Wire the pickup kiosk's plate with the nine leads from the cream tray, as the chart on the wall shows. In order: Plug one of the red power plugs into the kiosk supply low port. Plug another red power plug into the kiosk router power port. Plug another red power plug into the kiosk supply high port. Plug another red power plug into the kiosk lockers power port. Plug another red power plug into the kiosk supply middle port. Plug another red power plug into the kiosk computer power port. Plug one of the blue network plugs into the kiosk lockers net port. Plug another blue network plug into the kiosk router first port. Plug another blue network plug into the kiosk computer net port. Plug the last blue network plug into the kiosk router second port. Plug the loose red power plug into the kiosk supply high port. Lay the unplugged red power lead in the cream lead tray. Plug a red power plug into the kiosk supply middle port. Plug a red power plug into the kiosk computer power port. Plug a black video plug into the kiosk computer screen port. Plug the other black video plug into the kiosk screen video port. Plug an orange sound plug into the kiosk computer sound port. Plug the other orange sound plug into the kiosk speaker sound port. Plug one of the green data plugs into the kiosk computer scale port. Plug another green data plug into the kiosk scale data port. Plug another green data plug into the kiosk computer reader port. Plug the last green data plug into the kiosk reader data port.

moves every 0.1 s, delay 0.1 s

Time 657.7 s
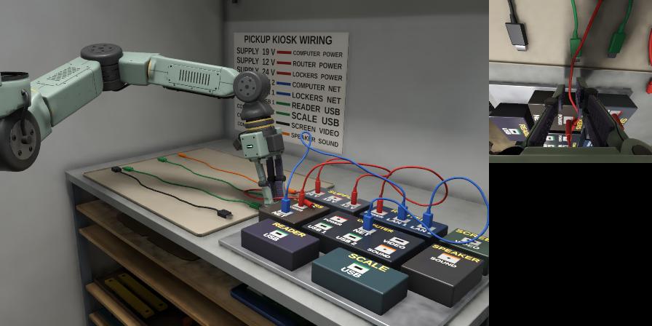C516 R513584490519597482568500573017e414516523

hold
hold
hold
hold
hold
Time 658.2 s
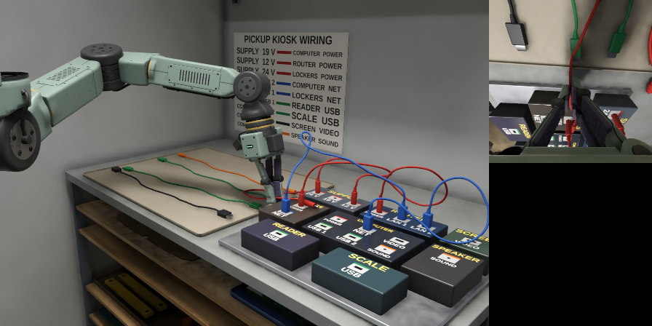C516 R513584490519597483568500573002e414516523

hold
hold
R496497505e495503502
R492494510
R487491514
R485488516500502500500
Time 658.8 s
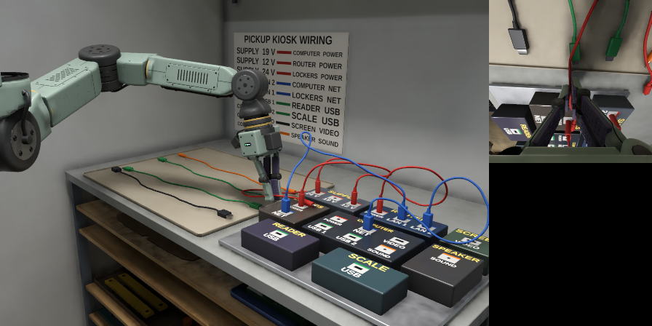C516 R511583492519597483568500573002e412516523

R483485519500505500500
R482484521500509500500
R482481523500513500500
R481479524500516501500
R481478525500518501500
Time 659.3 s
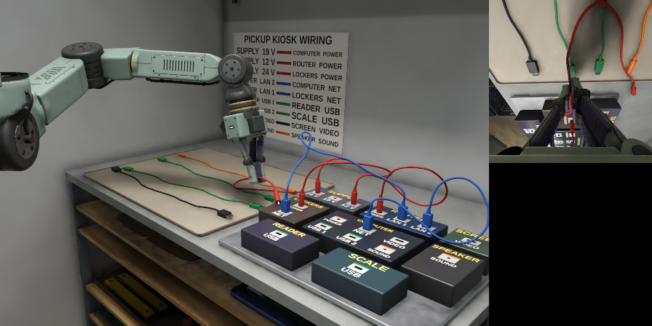C516 R502575502517597481577499564002e402515525

R483480524500519500500
R485483522500520501500
R487487520500519501500
R490490517500519501500
R491492517500520500500
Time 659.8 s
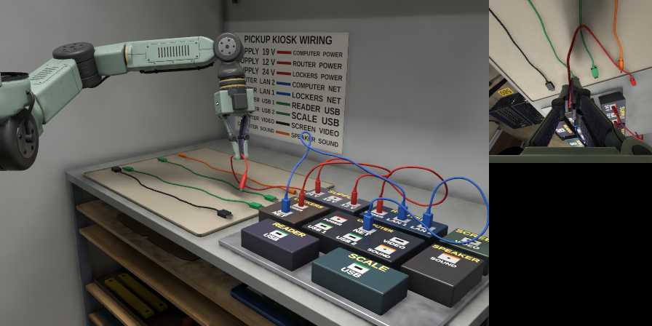C516 R493565514509597476594500534002e398515525

R492493516500520500500
R492494516500519500500
R492494516500519500500
R492493516500519500500
R492493516501519500500
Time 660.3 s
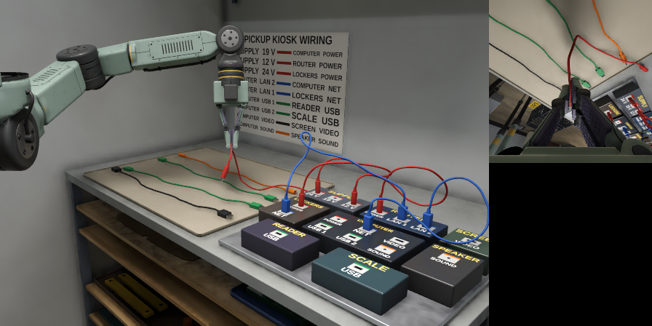C516 R488561523500596474600500499002e400517525

R492493517501520500500e507494498
R492493517500520501500e506489496
R492493516500519501500e506490496
R492494516501519500500
R492494517501519500500
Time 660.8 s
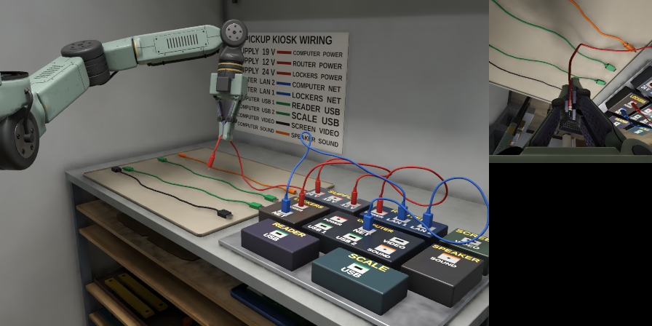C516 R484558531491596475593500464002e404514524

R493495518500519500500e506491496
R494497518500519501500e508489495
R495498519500519500500
R496499520500520500500
R496501521500520501500
